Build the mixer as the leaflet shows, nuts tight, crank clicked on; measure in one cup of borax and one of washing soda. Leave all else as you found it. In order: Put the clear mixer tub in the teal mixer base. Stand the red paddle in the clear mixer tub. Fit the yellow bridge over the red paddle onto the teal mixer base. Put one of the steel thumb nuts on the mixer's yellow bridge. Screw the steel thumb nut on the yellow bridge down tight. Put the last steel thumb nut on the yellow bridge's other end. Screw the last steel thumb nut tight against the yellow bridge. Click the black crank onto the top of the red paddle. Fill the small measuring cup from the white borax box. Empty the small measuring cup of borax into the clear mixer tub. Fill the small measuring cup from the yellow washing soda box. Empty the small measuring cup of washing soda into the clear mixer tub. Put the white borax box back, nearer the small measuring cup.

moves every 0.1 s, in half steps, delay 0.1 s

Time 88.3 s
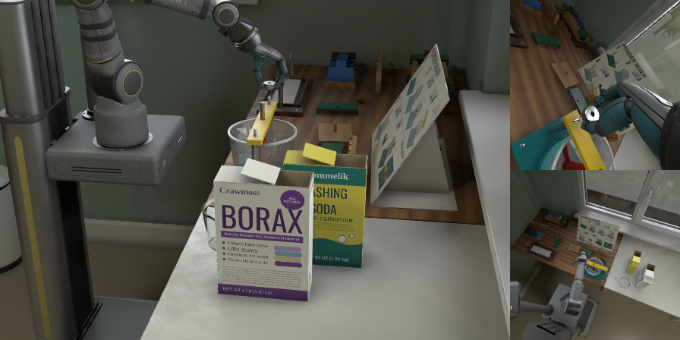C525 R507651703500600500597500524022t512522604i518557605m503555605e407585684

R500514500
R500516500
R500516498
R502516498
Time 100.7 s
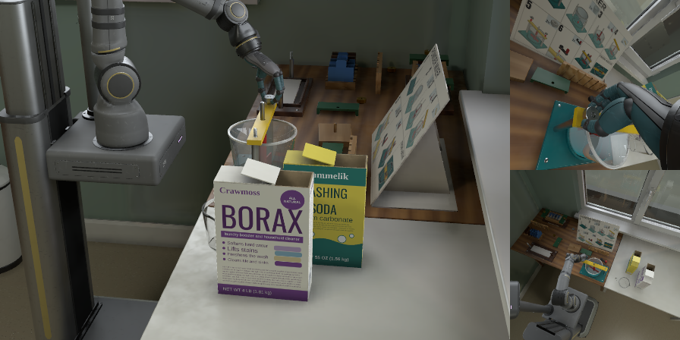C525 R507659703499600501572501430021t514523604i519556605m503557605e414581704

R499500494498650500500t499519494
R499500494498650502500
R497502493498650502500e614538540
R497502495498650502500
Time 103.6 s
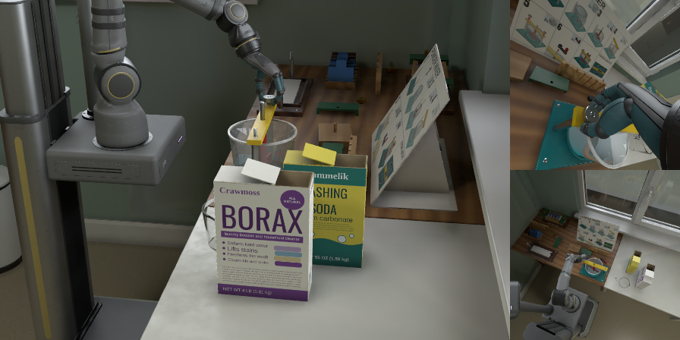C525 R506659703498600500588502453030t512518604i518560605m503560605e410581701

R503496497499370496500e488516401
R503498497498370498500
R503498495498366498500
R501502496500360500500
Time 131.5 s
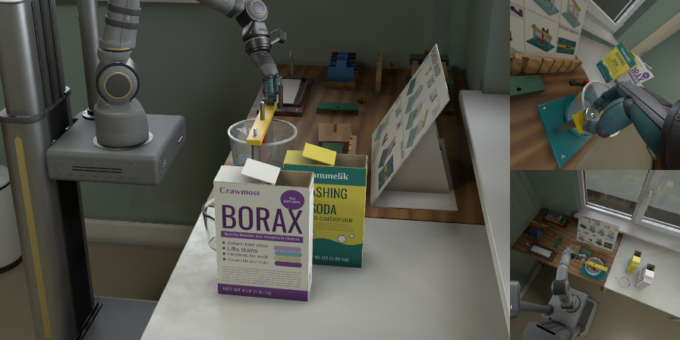C525 R507660703500600500519500402021t509522604i514555605m503555605e429583709

R497498495500588502500
R497498495500592502500
R497498497500592500500
R495498497502578500500t511534484
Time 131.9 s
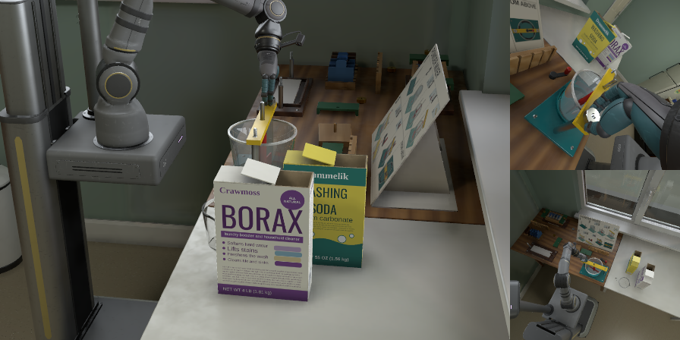C525 R507660702500600499479499402021t506522604i514555605m504556605e437585710

R494498499502560500500
R494498499502544500500t515535485i502478491e524514510
R494498501502536500500
R498498500500490500500t517535484i501479491m499491496e492496498
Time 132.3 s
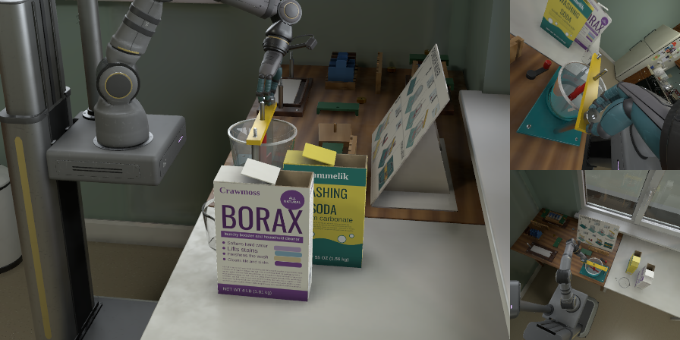C525 R507660702500600499447499415020t503522603i517553605m504556605e445589712

hold
R500498498t518535484i499481492
hold
Rt516535484m501493498
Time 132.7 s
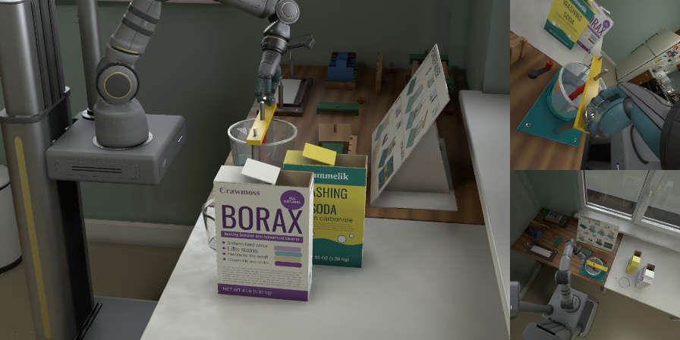C525 R507660703500600499455499411020t507522604i522553605m502555604e444588711

hold
R503500497500500500500
R503500497
Rt515535483m500492497
hold
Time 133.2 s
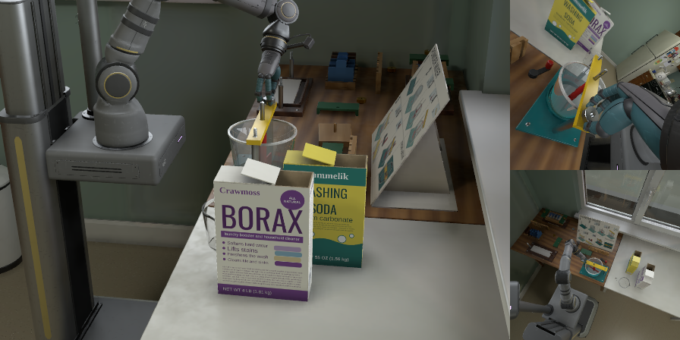C525 R506660703500600499455499410020t509522604i522553605m503555605e444588711

R503500495502498500500t510523492i496487495m500495498
R506500493502492498500t501504500i499498500m501499500
R506500491504472499500t499499500i500501500m501501500
R506500493504434499500t500499500m500502500
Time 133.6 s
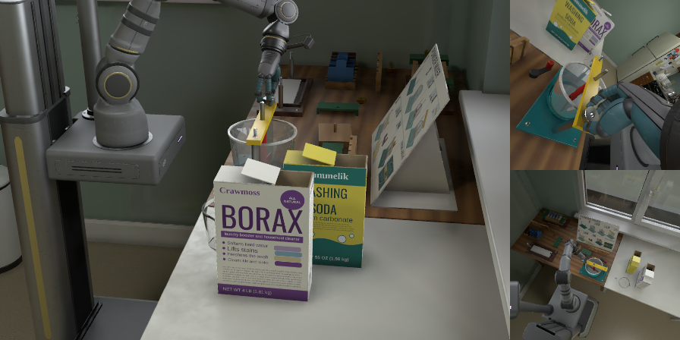C525 R507660702500600499459499409023t507520604i522554606m503556605e443588711

R505500497504400501500t501499500i501502500m500503500
R502500498502376500500t502499500i501503500m500503500
R500500500500366500500t503497500i499506500m500505500
R498500502500362500500t504499500i497505500m500502501
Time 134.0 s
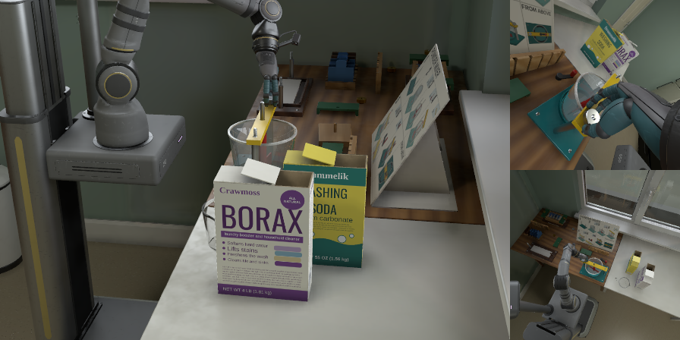C525 R507660702500600501515501401030t509516605i523558605m503559605e431583709

R498498502500362500500t504500500i496503500
R498498502500362500500t504502500i497501500m501500500
R500498500500364500500i498500500
R500498500500370498500t501502500
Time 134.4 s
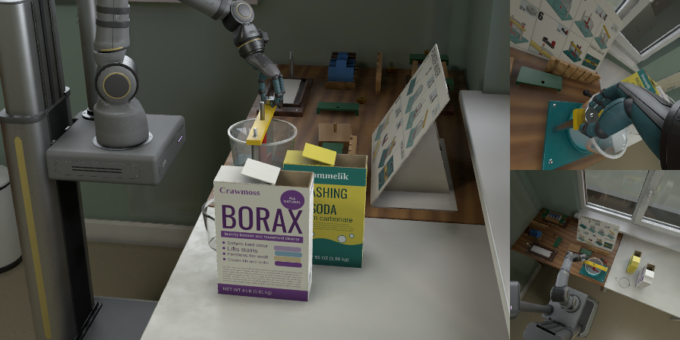C525 R507660702498600501578502437031t514517605i519561605m503560605e415581705

R500498498500378498500t499501500e456504457
R500498498501386496500
R502498498500390498500
R501500496498404498500
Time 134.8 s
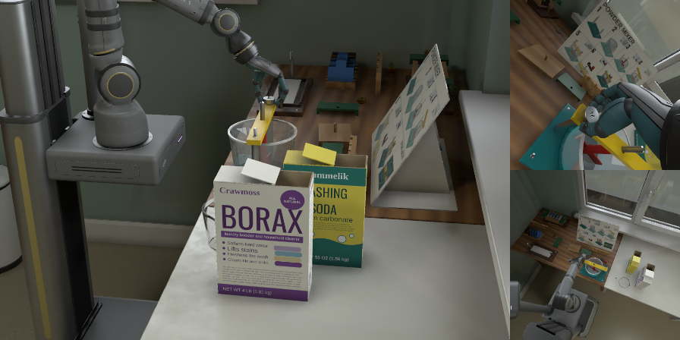C525 R506660703499600501600501495030t513518605i518561605m504561605e409581698

R503500497498432498500
hold
hold
hold
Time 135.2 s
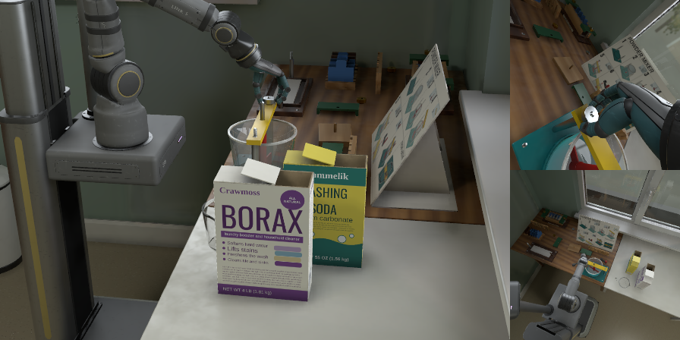C525 R507660703500600500597500524030t513518605i518561605m504561605e410582693

hold
hold
R500500500500508500500t500505500i500495500m500496500
R498500502502520500500
R500500502502542500500t500502500i500494500m500496500
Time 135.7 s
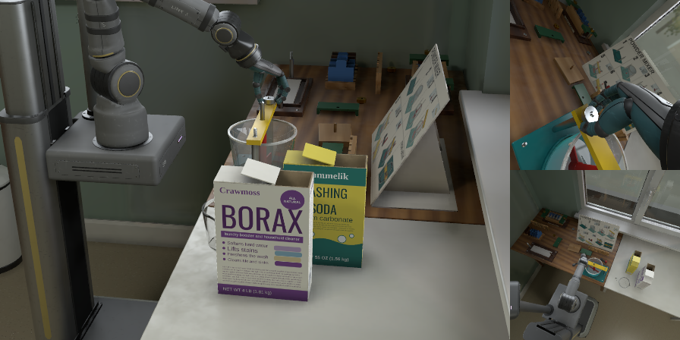C525 R507660703500600500598500521026t513520605i518558606m504558605e410582694

R500500500500564500500t500499500i500499500m500496501
R500500500500580500500t501507499i499494499m500499500
R500500498500588500500t502521494i499487496m500495498
R502500500500592500500t503531488i499479492m500491495
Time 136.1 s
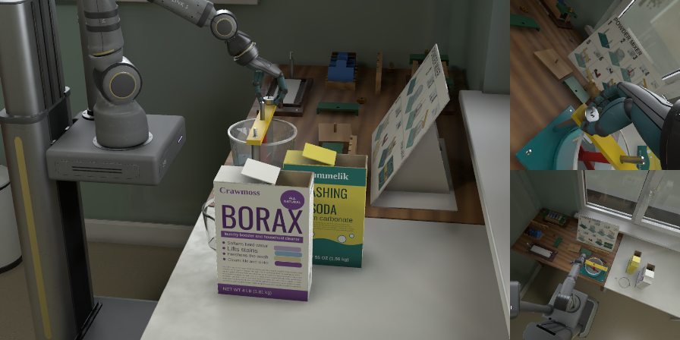C525 R506660703499600500600501491023t512521605i518557606m504557606e409581699

R502500498500592498500t504523492i499482494m500492497
R504498499500594498500t507525490i498481493m500491497
R503498497500594498500t510528488i497480492m500490496
R503498497500594498500t513531486i497479491m500488495
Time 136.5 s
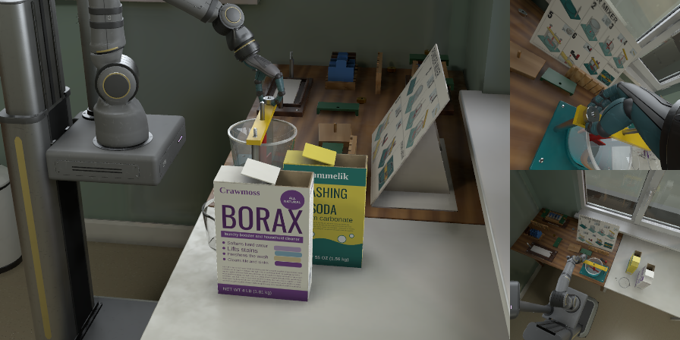C525 R507660703499600501581501441019t504524603i519554605m503557605e413581705

R501498494498590498500t516531486
R501498496498576500500t519531486
R499498496500558500500t521531486m501490496
R503498503502480500500i499479491m501495498
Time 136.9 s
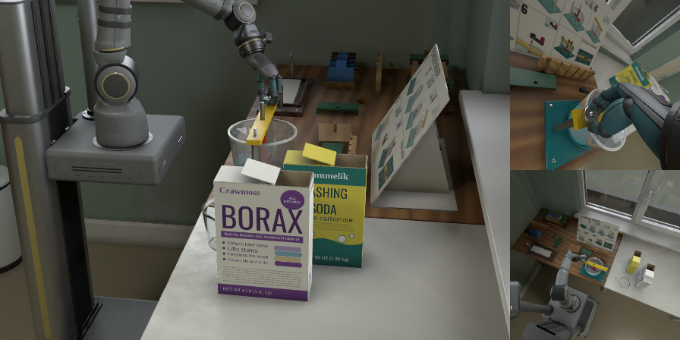C525 R506660702500600500549500413014t503526602i517554605m503551603e421581707

R507500506
Rt513529487
hold
hold
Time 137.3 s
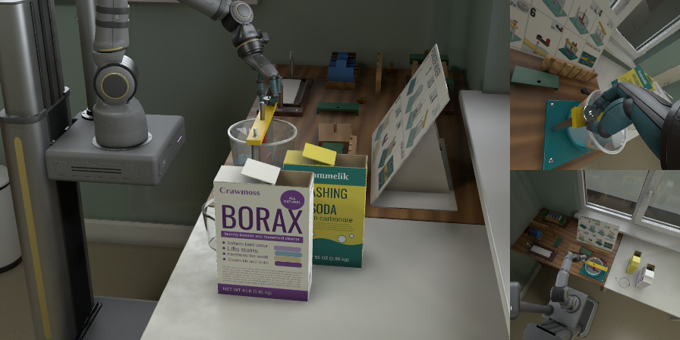C525 R506660702500600500562500421014t503526602i514555605m503550603e418581706

R510498509502490498500t507516495i502487496m500498499
R511498513502476498500t502501500i501499500m500499500
R511498513502442498500t502498500i500501500m500501500
R509498512502410500500t502498500i499502500m500502500
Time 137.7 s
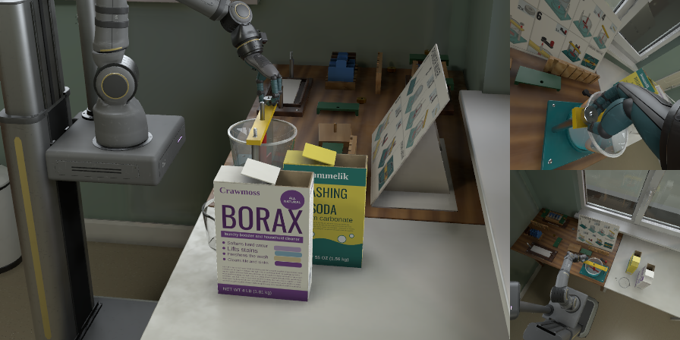C525 R507660702500600500569500428018t502523602i515556605m503552604e417581706

R508498510502388500500t503499500i499502499m500501499
R506496510500382498500t503499500i500502499m501501499e461502462
R503496505501386496500t506495501i501504500m501503500e476504445
R502498500501390496500t509496502i503504501m501505501
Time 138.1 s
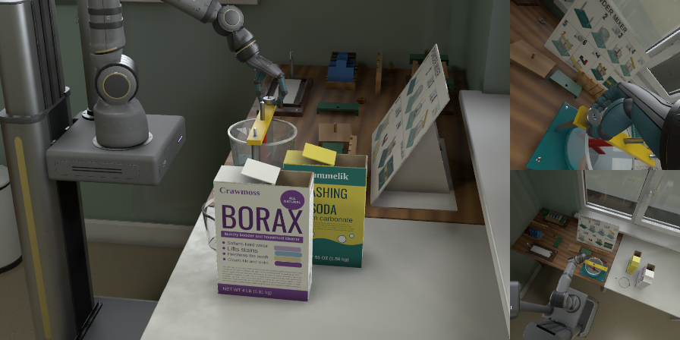C525 R507660704498600501596502472025t503520603i514559604m503556604e411581704

R502500498501400496500t511497502i503501501m501505501
R503500497500426498500t508500501m500503501
R503500497500456498500t503501500m500500501
Rt499502500
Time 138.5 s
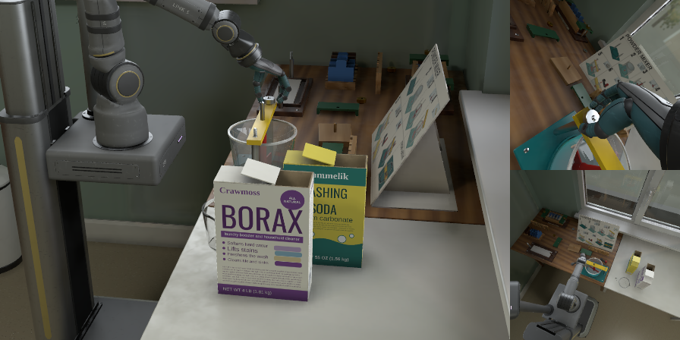C525 R507660704500600501597500523033t514516605i517561605m503561605e411582694

Ri501500500
Rt498502500
Rt498503500
R500500498500502500500t499501500i500497500m500497500
R497500493498508500500i500495500m500495500
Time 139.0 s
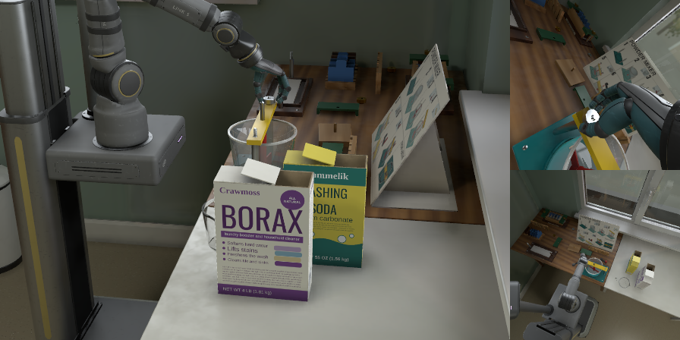C525 R507660704500600501597500526031t513517605i518561605m503560605e411582693

R496500491498520500500i500495500m500494500
R496500491498542500500i500495500m500494500
R497500495500564500500i500495500m500494500
R498500498500580500500t500508499i499495499m500497499
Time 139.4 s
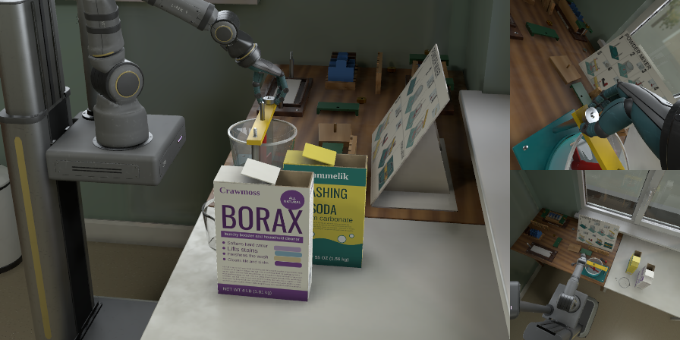C525 R507660703500600500600500509026t513517605i518556606m503555607e409582696

R498502498500588500500t502521494i499487495m500493496
R499502496500592500500t503531488i499480491m501488494
R501500496498594500500t505532487i499477490m501487494
R503500497498594500500t507530487
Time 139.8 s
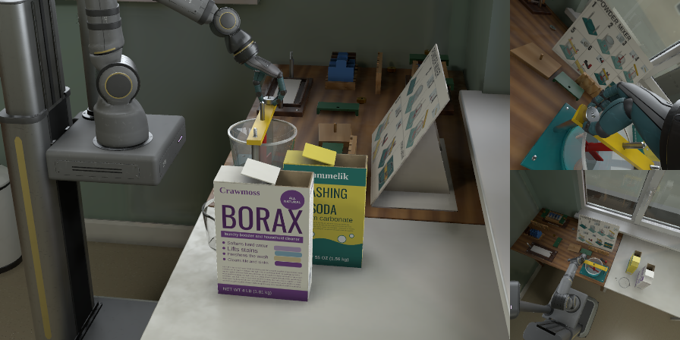C525 R507660703499600500593501463019t508522604i522553605m504555605e410581704

R503500497498594500500t509527489i494481492m500488495
R504498501498592498500t510528488
R502498498500592498500t514530487i492482491m500487494
R500498498500594500500t518530487
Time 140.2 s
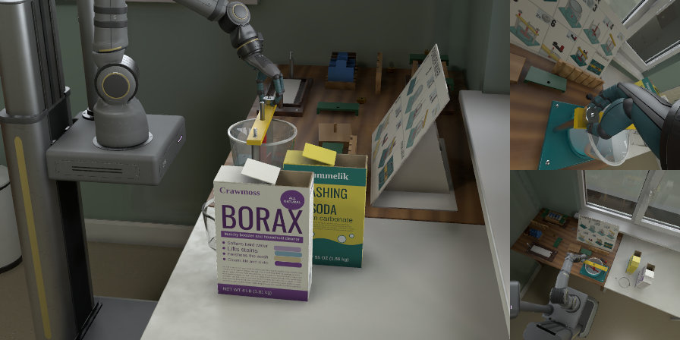C525 R507660703500600500565500424019t500523602i518553605m504555605e418581706

R498500498500490500500t522531487
R501498504500460500500t522530487m500491496
Rt522530487m500494498
hold
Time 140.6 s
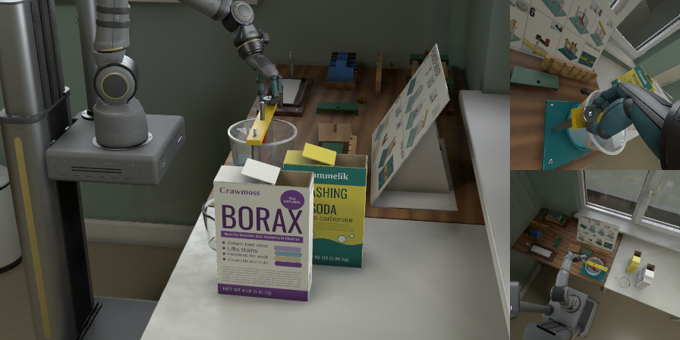C525 R506660702500600500566500425016t506524603i516554604m504550603e417581706

hold
hold
R504500501500500500500
hold
Rt518531486i501478491m500496499
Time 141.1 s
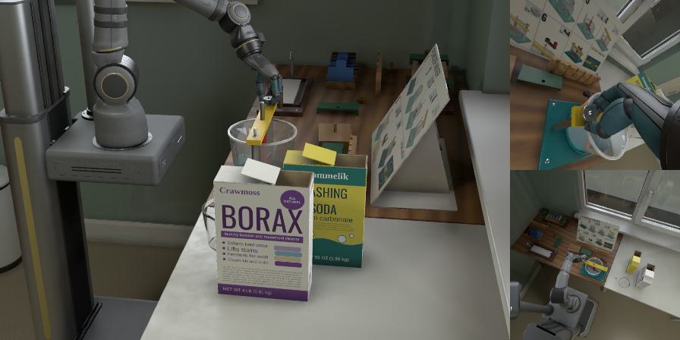C525 R506660701500600499568500427016t508523603i516554604m504549603e416581706

hold
hold
hold
Rt513524490i503483493m500499499
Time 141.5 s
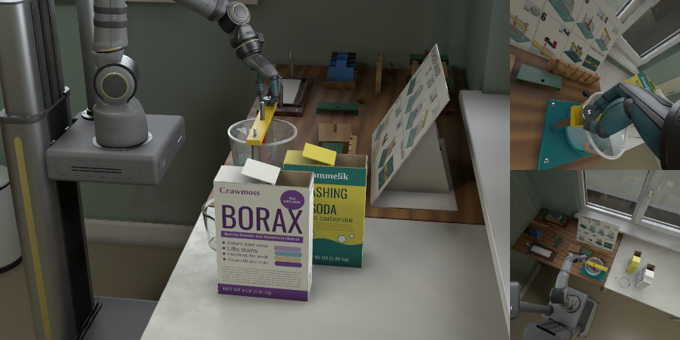C525 R506660701499600499568500427016t509523603i514554604m503548604e416581706

Rt505509498i501494499m500499500
Rt500499500i499500500m500501500
Rt500499500i499501500m500502500
Rt501499500i499502500m500502500
Rt502499500i499502500m500503500
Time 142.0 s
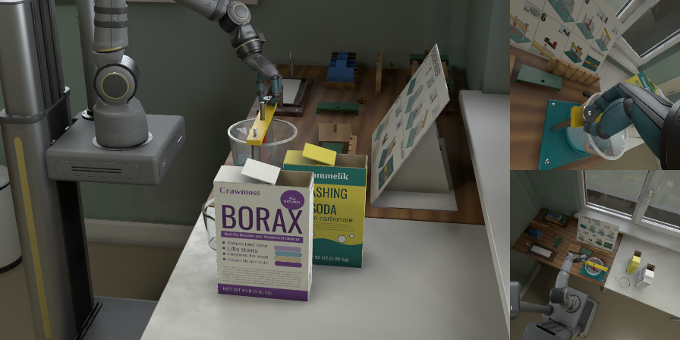C525 R506660702500600499568500426020t507520603i514556605m503550604e416581706

Rt503496500i499506500m500508500
Rt505491501i501510500m500516501
Rt506491501i501508500
Rt504496500i503503500m501508501
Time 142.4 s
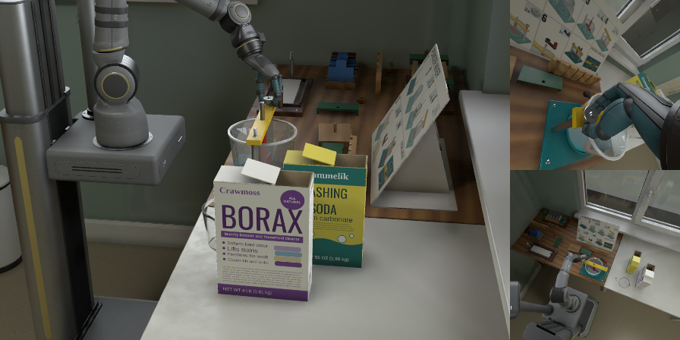C525 R506660702500600499568500427032t509516604i513562605m503558604e417581706

Rt501500500
Ri503500500
R500498500
R502482502
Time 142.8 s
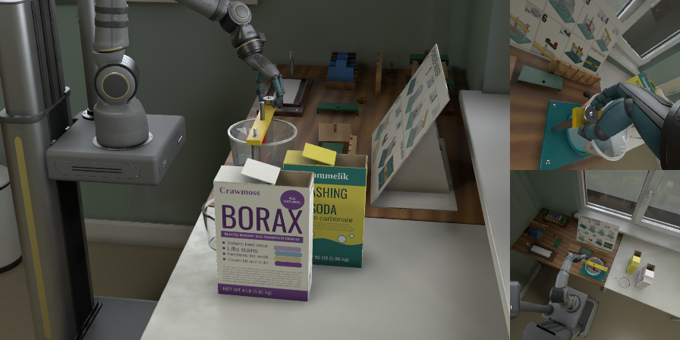C525 R506660702500600499568500427041t512512604i517566605m504566605e417581706

R505464505
R505450503502498500500
R505440503
R502428500502494500500
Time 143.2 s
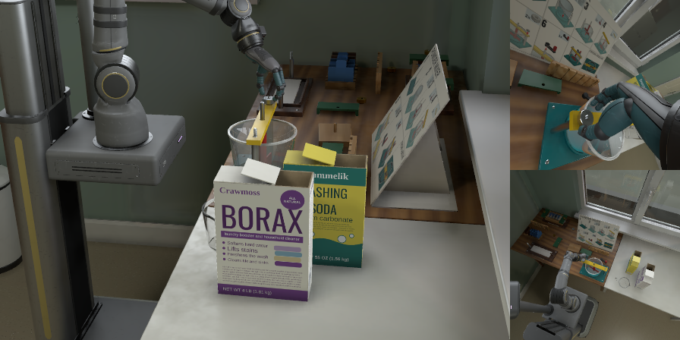C525 R507654703500600500568500427041t512512604i518566605m504566605e415581706

R502418498500492500500
R500432498
R500458498
hold
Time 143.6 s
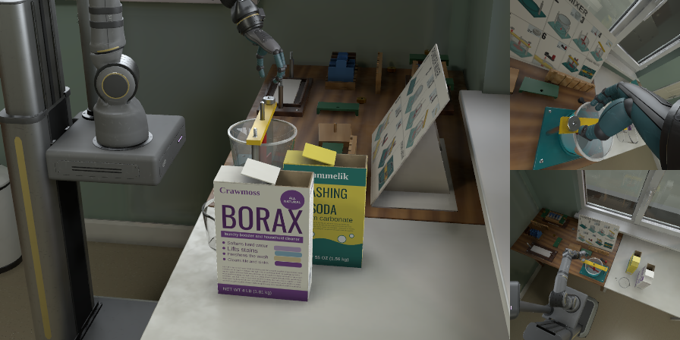C525 R507643703500600500571500429041t512512604i518566605m504566605e411581706

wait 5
R502502498
hold
hold
hold
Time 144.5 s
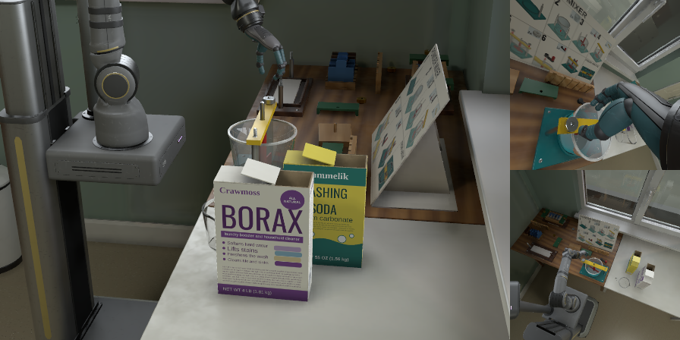C525 R507643703500600500571500429041t512512604i518566605m504566605e411581706

hold
B500504500
B501515500
B502532500
B504547501
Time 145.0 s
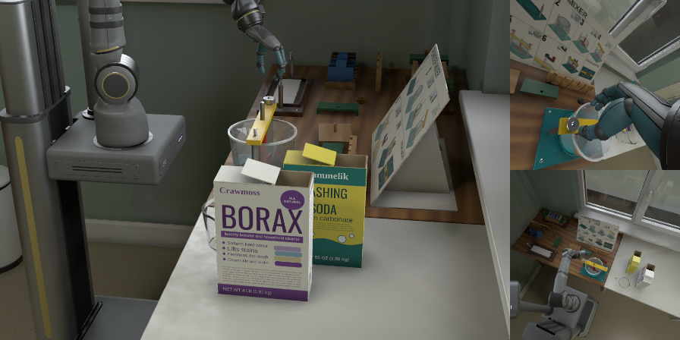C525 R507643704500600500571500429041t512512604i518566605m504566605e412581707

R503500505 B504557501
B505559501
B504555500
B504545501
